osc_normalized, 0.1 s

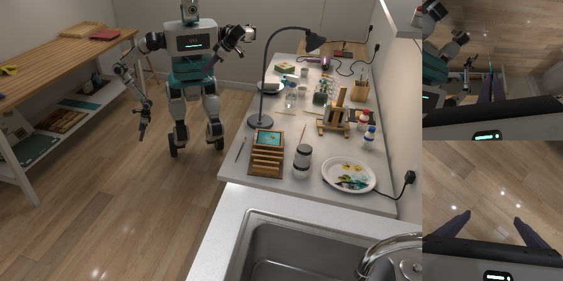R 50 -427 345, 0 -34 -94, -100 0 0, 128. L 532 -7 1012, -25 -60 -76, 94 -32 -6, 6. Base. Camera 1961 -256 1651, -79 15 -60, 21 98 -2

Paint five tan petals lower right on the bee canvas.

[-0.004, 0.000, 0.000, 0.000, 0.000, 0.000, -1.00, 0.000, -0.002, -0.002, 0.000, 0.000, 0.000, 1.00, -0.070, 0.002, 0.018]
